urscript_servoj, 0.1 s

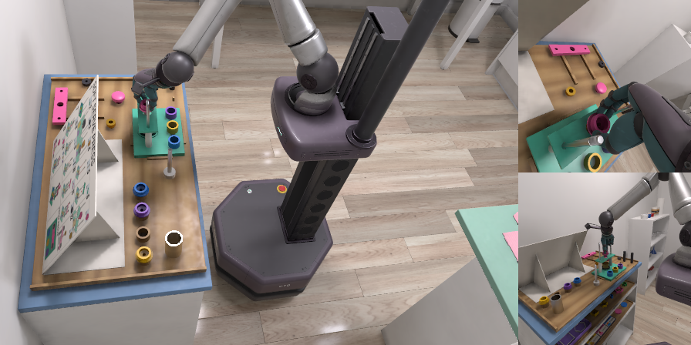R joints 42 45 60 113 -90 66 121, 523 -59 153, 1 0 -100, 56 -83 0, 27, tips 15 25 124, 24 66 125, 6 68 125, -10 43 56, -22 42 51. Torso joints 727. Base. Camera 546 880 1116, -25 -55 -79, -97 19 17
servoj([0.7391, 0.7796, 1.0445, 1.9678, -1.5733, 1.1571, 2.1141])
rq_move(184)
set_thumb([0.015, 0.025, 0.124])
set_index([0.024, 0.066, 0.125])
set_middle([0.006, 0.068, 0.125])
set_ring([-0.010, 0.043, 0.056])
set_little([-0.022, 0.042, 0.051])
set_torso([0.727])
set_base([0.000, 0.000, 0.0000])

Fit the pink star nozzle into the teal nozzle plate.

servoj([0.7338, 0.7878, 1.0345, 1.9706, -1.5851, 1.1532, 2.1253])
rq_move(223)
set_thumb([0.018, 0.042, 0.120])
set_index([0.023, 0.056, 0.123])
set_middle([0.006, 0.061, 0.123])
set_ring([-0.010, 0.042, 0.056])
set_little([-0.021, 0.041, 0.051])
